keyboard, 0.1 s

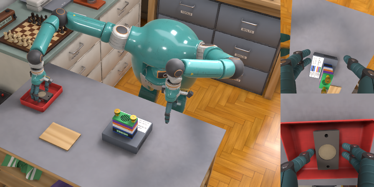R -458 1339 1413, 0 100 0, -41 0 -91, 66, tips 0 -40 145, 12 43 147, -12 43 147. L 161 1130 1103, 0 100 0, -27 0 -96, 79, tips 0 49 146, 12 -48 147, -12 -48 147. Base. Camera 1366, 2 68 73, 100 -3 0

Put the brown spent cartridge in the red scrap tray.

R> r19 w1 x3 index 0 -1 0 middle 0 -1 0
